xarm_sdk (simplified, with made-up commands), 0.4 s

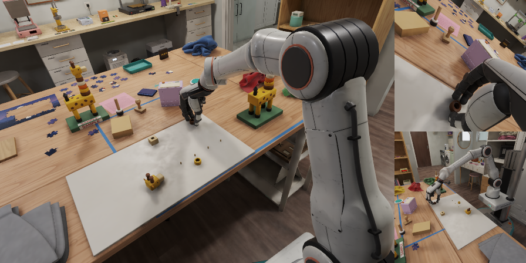R 740 -58 30, 4 1 -100, 100 6 4, 27, tips 21 40 177, 34 87 178, 9 88 178, -14 57 94, -30 56 84. Base. Camera 36 286 586, 69 -36 -63, -50 -86 -7
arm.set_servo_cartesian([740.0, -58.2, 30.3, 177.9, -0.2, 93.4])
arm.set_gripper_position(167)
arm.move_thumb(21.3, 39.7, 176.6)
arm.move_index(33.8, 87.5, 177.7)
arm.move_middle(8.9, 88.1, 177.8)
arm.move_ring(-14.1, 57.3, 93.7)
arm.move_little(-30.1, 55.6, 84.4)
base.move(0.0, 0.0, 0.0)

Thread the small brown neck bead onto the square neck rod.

arm.set_servo_cartesian([740.3, -58.0, 28.1, 177.7, -0.1, 93.4])
arm.set_gripper_position(38)
arm.move_thumb(21.2, 43.8, 176.9)
arm.move_index(33.8, 82.2, 177.7)
arm.move_middle(8.9, 80.0, 177.8)
arm.move_little(-30.4, 55.4, 84.7)
base.move(0.1, 0.0, 0.0)
